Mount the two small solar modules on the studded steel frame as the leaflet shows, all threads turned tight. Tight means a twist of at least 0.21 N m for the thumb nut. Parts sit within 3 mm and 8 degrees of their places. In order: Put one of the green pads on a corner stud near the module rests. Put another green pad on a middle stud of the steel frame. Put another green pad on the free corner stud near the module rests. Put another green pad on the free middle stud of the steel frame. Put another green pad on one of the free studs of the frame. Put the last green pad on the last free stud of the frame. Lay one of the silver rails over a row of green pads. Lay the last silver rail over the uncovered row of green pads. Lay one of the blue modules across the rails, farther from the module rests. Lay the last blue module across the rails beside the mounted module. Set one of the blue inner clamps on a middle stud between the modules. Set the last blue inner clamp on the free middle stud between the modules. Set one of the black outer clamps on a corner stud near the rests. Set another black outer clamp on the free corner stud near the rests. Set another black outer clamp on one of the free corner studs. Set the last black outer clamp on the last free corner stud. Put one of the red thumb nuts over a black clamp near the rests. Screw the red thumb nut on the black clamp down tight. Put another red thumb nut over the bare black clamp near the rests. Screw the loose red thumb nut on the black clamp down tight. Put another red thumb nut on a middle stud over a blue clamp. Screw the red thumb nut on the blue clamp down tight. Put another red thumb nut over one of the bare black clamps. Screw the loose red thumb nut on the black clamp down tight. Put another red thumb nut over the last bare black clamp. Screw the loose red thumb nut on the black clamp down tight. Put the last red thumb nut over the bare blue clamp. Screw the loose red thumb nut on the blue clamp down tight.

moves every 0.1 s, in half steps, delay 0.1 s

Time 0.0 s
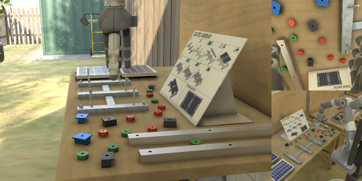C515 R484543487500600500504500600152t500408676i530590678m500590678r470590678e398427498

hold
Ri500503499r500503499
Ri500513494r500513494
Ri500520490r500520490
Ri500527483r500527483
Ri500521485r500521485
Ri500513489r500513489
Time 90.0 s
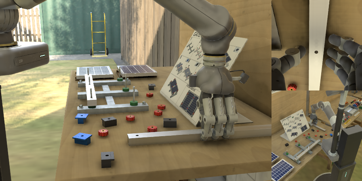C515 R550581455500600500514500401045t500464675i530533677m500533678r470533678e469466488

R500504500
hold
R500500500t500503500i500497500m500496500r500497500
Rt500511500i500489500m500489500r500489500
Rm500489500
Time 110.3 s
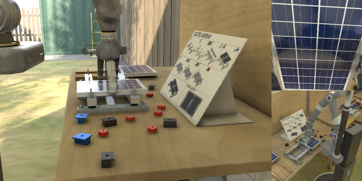C515 R476571543500600500485500599152t500396668i530602671m500601671r470601671e431418518

hold
hold
hold
R498496502
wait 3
R500498500
R500502500
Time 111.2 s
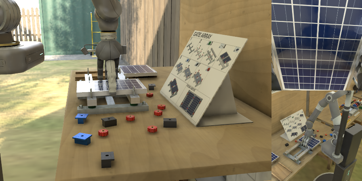C515 R476571543500600500485500599152t500396668i530602671m500601671r470601671e430418518

hold
hold
hold
R500500500t500511505i500493503m500493503r500493503
Rt500501500i500500501m500500501r500500501
Rt500499499i500502499m500502499r500502499
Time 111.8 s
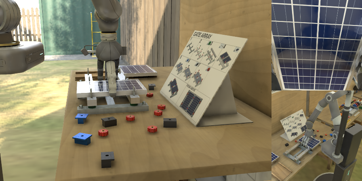C515 R476572543500600500485500599152t500395668i530601670m500601670r470601671e431418518

Rt500498499i500503498m500503498r500503498
Rt500498499
Rt500499499
hold
hold
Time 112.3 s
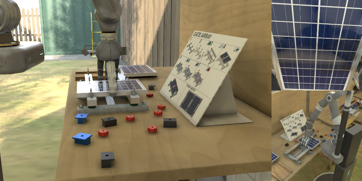C515 R476572543500600500485500599152t500393666i530605668m500605668r470605668e431418518

R500494500t500498499i500502498m500502498r500502498
R500486500t500497499i500503498m500503498r500503498
R498478500t500497498i500503498m500503498r500503498
R498474500
R500464500t500496497i500505497m500505497r500505497
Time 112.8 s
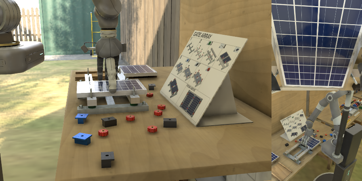C515 R476568543500600500485500599152t500390664i530608667m500608667r470608667e429417518

R500452500t500496497
R500450500
R500460500
R502476498
R502490500
